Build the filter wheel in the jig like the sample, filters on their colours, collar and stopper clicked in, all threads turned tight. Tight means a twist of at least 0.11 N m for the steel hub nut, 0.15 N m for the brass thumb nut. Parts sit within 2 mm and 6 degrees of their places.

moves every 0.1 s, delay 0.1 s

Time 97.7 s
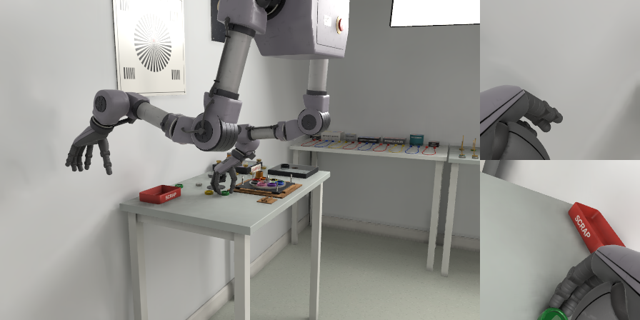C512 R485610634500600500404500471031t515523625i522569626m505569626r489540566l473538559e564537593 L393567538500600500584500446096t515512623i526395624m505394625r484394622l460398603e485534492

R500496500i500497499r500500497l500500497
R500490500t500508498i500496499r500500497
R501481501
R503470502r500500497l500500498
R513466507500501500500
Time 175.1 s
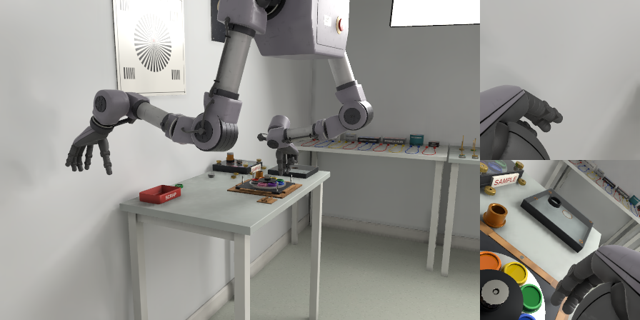C512 R545594650499600500543501590036t515521624i523572625m505573625r489540566l473538559e595530574 L393567538500600500584500446096t515512623i526395624m505394625r484394622l460398603e485534492

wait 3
B501500499
B503499498
B504497497
B504496497
B505496496
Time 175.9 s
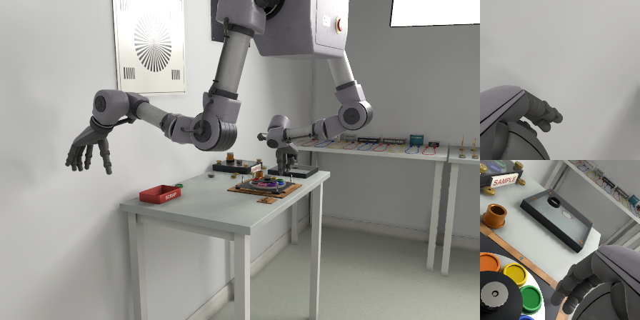C512 R544594650499600500543501590036t515521624i523572625m505573625r489540566l473538559e595530574 L392567539500600500584500446096t515512623i526395624m505394625r484394622l460398603e485534493

B506496496
B507495495
B507495495
B507494494
B508494494
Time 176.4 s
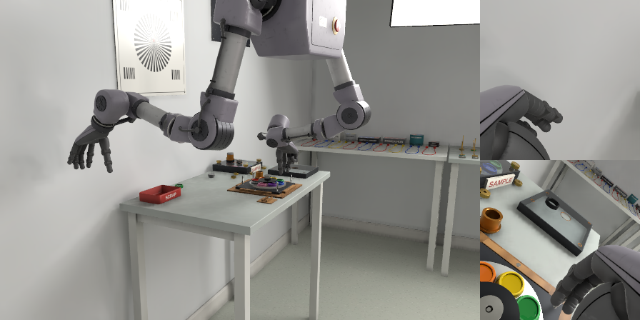C512 R545594655499600500545501589036t515521624i523572625m505573625r489540566l473538559e594530578 L391567546500600500583500444096t515512623i526395624m505394625r484394622l460398603e482534499

B509494494
B509494494
B508494494
B508493494
B509493493
